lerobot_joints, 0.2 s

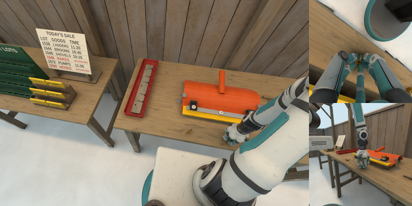R joints 32 31 136 -1 13 -102, 353 -184 15, 0 0 -100, 32 95 -1, 10, tips 0 -19 146, 12 -3 146, 6 7 146, -7 8 147, -16 -4 147. Torso joints 751. Base. Camera 9 199 833, 52 10 -85, 20 -98 0
{"j1.pos": 32.0, "j2.pos": 30.7, "j3.pos": 136.0, "j4.pos": -1.2, "j5.pos": 13.3, "j6.pos": -102.4, "grip.pos": 6, "thumb_x.pos": 0.0, "thumb_y.pos": -18.9, "thumb_z.pos": 146.5, "index_x.pos": 11.7, "index_y.pos": -3.3, "index_z.pos": 146.4, "middle_x.pos": 5.7, "middle_y.pos": 7.0, "middle_z.pos": 145.9, "ring_x.pos": -6.6, "ring_y.pos": 8.4, "ring_z.pos": 146.8, "little_x.pos": -16.5, "little_y.pos": -4.5, "little_z.pos": 146.6, "t1.pos": 750.8, "forward.pos": 0.0, "left.pos": 0.0, "turn_left.pos": 0.0}

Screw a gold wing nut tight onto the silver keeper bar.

{"j1.pos": 31.9, "j2.pos": 28.7, "j3.pos": 136.4, "j4.pos": -1.1, "j5.pos": 14.9, "j6.pos": -102.3, "grip.pos": 0, "thumb_x.pos": 0.0, "thumb_y.pos": -5.6, "thumb_z.pos": 139.9, "index_x.pos": -6.6, "index_y.pos": 2.5, "index_z.pos": 134.9, "middle_x.pos": -5.2, "middle_y.pos": -6.2, "middle_z.pos": 134.3, "ring_x.pos": 5.5, "ring_y.pos": -7.4, "ring_z.pos": 134.4, "little_x.pos": 2.5, "little_y.pos": -0.4, "little_z.pos": 135.7, "t1.pos": 750.9, "forward.pos": 0.1, "left.pos": -0.1, "turn_left.pos": 0.0}
